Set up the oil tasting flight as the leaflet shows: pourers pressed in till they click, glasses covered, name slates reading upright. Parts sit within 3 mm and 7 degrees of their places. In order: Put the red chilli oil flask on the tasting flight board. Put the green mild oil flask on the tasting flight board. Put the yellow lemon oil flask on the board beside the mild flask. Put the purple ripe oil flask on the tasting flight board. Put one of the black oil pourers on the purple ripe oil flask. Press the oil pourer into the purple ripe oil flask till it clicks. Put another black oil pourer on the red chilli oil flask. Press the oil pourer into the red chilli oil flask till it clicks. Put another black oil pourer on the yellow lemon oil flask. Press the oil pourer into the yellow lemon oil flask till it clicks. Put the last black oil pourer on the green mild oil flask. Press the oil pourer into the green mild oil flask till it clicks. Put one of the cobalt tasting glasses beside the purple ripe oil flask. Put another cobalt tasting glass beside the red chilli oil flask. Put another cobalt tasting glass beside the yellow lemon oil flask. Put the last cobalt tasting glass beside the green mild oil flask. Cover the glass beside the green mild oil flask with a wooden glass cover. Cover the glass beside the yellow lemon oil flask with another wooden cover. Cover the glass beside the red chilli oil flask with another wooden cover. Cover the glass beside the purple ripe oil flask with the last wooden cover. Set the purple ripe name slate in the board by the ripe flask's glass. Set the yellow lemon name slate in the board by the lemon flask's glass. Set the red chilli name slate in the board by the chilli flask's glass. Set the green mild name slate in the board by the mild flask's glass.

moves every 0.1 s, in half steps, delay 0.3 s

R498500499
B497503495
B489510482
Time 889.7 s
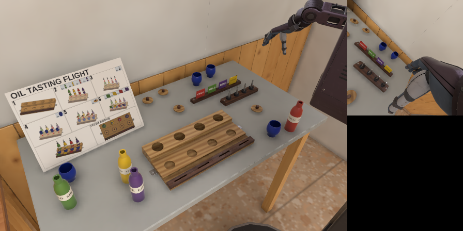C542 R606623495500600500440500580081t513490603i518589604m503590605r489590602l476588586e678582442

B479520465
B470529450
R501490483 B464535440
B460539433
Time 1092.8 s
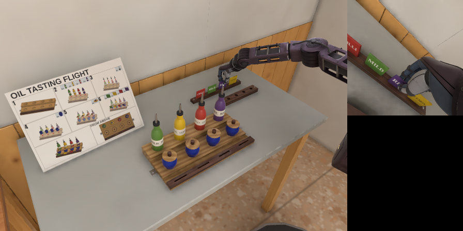C542 R563679515500600500445500584005t513530604i520547606m505548606r492534555l482533550e631612464

R500484497t502513495i499494498m499496497r500500497l501500498
Rt502515494i498494497
Rl501500498
Rr500500498l501500498
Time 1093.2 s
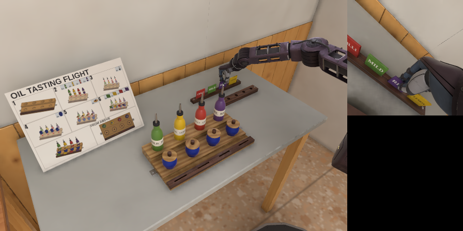C542 R563678515500600500446500584001t512530605i520543606m506544605r492534555l482533550e632612464

Rt502513495r500500498
R500494497
R502474493t502514495r500500498l500500498
R507452484
R523436458502500499500
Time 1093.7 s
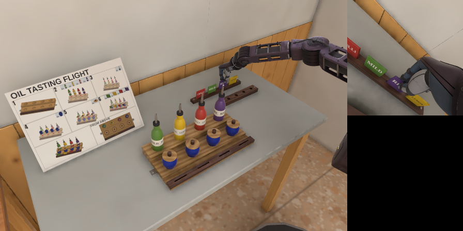C542 R563677515500600500446500584000t512531604i519543606m505544605r492534552l483533547e632611464

R537434431502500496500r500501498l500500498e564438515
R543442410502502496500e566442511
R544452399501502494500e559454506
R541462392501502494500e548464502
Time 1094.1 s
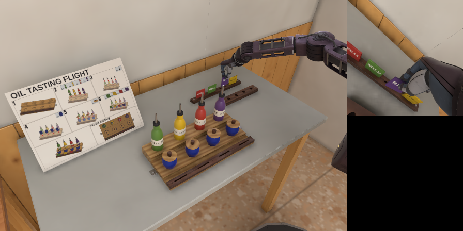C542 R564669511500600500446500584000t511531604i519542605m505545605r492534550l482533545e637606466

R535468388502500493500i500496498r500501499l500501499
R528474386502502493500
R521480384499502493500e496474495
R513486381499502493500e473456489
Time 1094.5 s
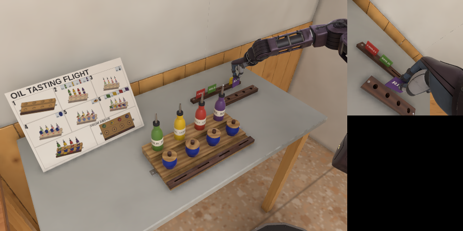C542 R573659492503600502447500585000t511531604i519542605m505545605r492534548l482533544e650595467

R506490378501500492500e447438479
R499496376502502493500e422426465
R492502377502502493500e403424451
R485508381501502492500e387428435
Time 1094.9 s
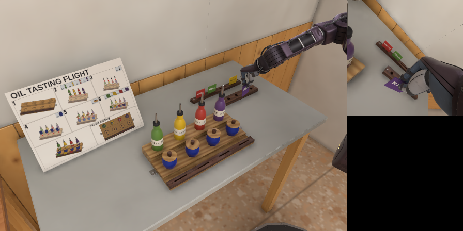C542 R578654470507600503447501585000t511531604i520541605m505545605r492535547l482534543e650589466

R479516383501502492500e378436417
R473526385502502493500e375454404
R471538392e384490412
R471552410502502496500e401530436
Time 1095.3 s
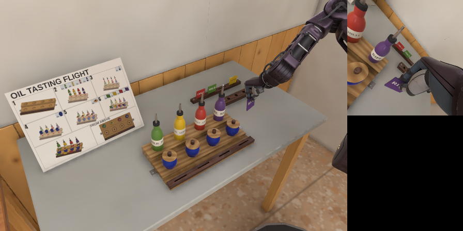C542 R577655446511599505448501586000t511531604i520541605m505545605r492535547l482534543e631575457

R475564432e420552457
R483562457500500497500e444552473
R491550479e466540484
R499530493e485522494
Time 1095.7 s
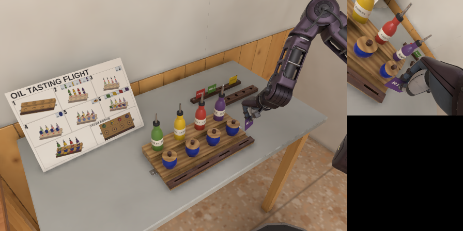C542 R571662425515599507450502586000t511531604i520541605m505545605r492535547l482534543e607572440

Rt504514495i498496498m500494497r499501499l500501500
R502500499
hold
hold
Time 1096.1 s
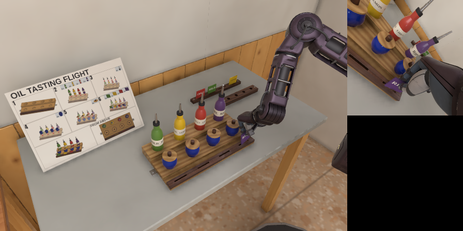C542 R568672419516598507450502586000t511531604i520541605m505545605r492535547l482534543e599580436

hold
hold
R500500500
hold
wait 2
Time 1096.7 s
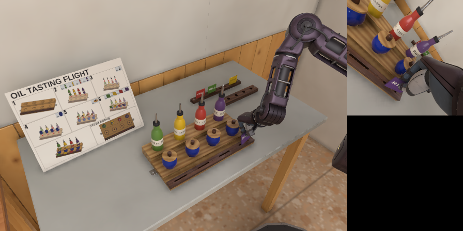C542 R569673419516599507450502586000t512531604i519542605m505545605r491536547l482535543e599580436

R500500497501514504500
R500500497503526510500
R500500497504522507500
R500502500
R500504500
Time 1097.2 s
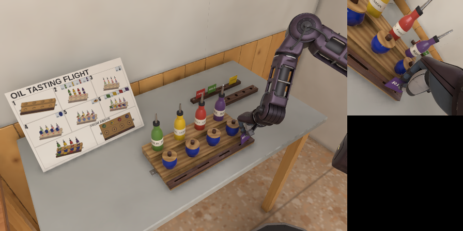C542 R569673419515599506452502588000t512531604i519542605m505545605r491536547l482535543e599581436

R500504500
R499504498
R497504500
R500506500
